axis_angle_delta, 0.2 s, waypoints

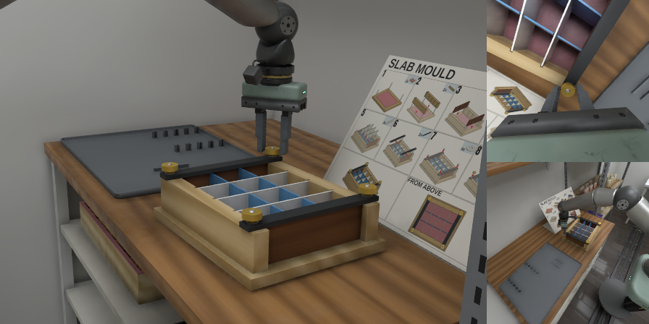R 700 49 107, 0 0 -100, -61 79 0, 34. Base. Camera 128 -878 400, 46 84 -29, 88 -48 2

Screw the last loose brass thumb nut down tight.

position: 0.0 0.0 0.4; rotation: -0.57 -0.01 0.82 0.4
base: 0.0 0.0 0.0
